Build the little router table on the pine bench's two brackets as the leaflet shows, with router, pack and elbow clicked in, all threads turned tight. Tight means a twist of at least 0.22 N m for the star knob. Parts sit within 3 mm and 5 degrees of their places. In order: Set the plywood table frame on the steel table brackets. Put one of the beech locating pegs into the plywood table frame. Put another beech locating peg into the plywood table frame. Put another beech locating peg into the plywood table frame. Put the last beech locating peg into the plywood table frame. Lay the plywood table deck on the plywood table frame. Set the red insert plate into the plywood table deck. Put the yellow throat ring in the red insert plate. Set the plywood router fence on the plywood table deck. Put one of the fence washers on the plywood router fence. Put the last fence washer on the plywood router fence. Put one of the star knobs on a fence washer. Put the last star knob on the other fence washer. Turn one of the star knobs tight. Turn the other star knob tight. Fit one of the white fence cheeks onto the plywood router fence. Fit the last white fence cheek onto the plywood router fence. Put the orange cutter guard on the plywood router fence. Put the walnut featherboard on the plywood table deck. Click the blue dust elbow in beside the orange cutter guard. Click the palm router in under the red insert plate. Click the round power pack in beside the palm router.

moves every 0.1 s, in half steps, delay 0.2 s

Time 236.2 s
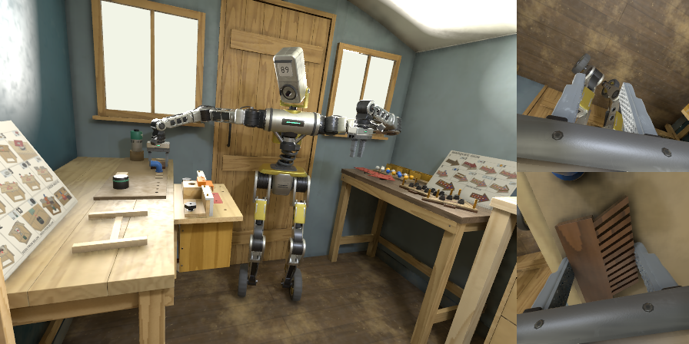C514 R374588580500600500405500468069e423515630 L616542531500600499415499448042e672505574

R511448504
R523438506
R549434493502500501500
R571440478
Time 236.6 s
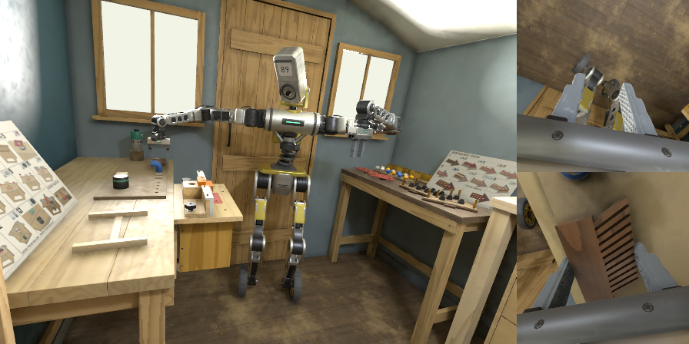C514 R376580581500600500405500468069e425514634 L616542531500600499415499448042e672504574

R586452464e511494518
R593466456e504502508
R596478448
R595484444
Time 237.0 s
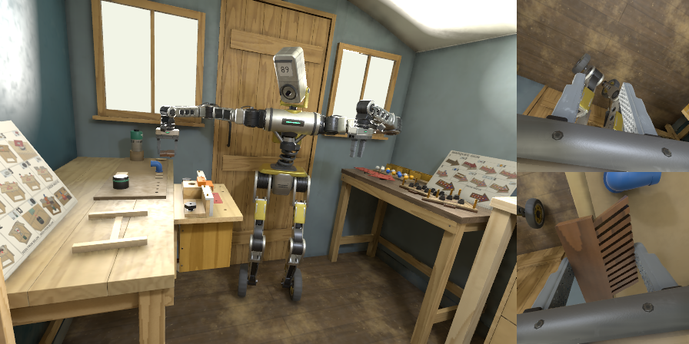C514 R391568576499600501405499468069e427512638 L616542531500600499415499448042e672505574

R595492444
R595494444
R594498441499500497500e480508459
R594502441
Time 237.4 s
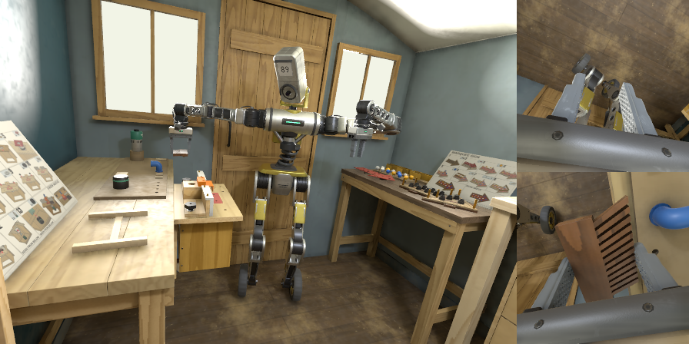C514 R412565564499600501405499468069e425511633 L616542531500600499415499448042e672504574

R594506441
R592508443
R592512443
R592514441
